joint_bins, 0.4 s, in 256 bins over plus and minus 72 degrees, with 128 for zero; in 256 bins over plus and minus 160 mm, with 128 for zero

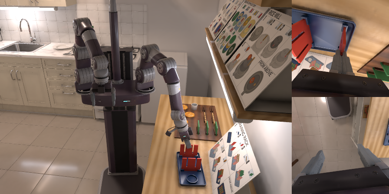R joints -28 7 4 115 0 54 28, 348 -38 389, 0 0 -100, 0 100 0, 94. L joints 32 19 72 71 -71 17 122, 347 437 92, 3 34 -94, -100 8 -1, 5. Torso joints 832. Base. Camera 1459 144 998, -89 3 -46, 4 100 0

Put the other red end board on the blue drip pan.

128 128 128 128 128 128 128 255 128 128 128 129 128 128 128 43 128 128 128 128
